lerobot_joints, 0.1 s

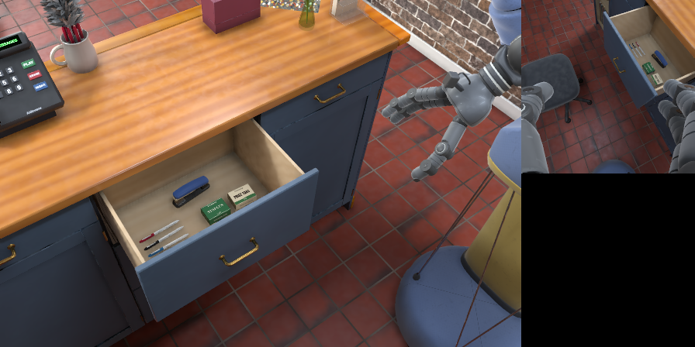R joints 159 27 -116 141 -78 12 -52, 579 -173 600, 62 -27 -74, -43 -90 -3, 142, tips 0 -83 177, 15 81 179, -15 81 179. Torso joints 693. Camera 1201 220 1339, -35 -51 -78, -83 55 1
{"j1.pos": 159.0, "j2.pos": 26.7, "j3.pos": -115.8, "j4.pos": 140.6, "j5.pos": -78.3, "j6.pos": 12.3, "j7.pos": -52.1, "grip.pos": 93, "thumb_x.pos": 0.0, "thumb_y.pos": -83.4, "thumb_z.pos": 177.2, "index_x.pos": 15.2, "index_y.pos": 81.4, "index_z.pos": 178.8, "middle_x.pos": -15.2, "middle_y.pos": 81.4, "middle_z.pos": 178.8, "t1.pos": 692.9}

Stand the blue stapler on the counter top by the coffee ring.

{"j1.pos": 159.5, "j2.pos": 31.2, "j3.pos": -119.7, "j4.pos": 138.4, "j5.pos": -78.6, "j6.pos": 10.5, "j7.pos": -61.0, "grip.pos": 83, "thumb_x.pos": 0.0, "thumb_y.pos": -75.4, "thumb_z.pos": 176.2, "index_x.pos": 15.2, "index_y.pos": 71.4, "index_z.pos": 177.8, "middle_x.pos": -15.2, "middle_y.pos": 71.4, "middle_z.pos": 177.8, "t1.pos": 692.9}
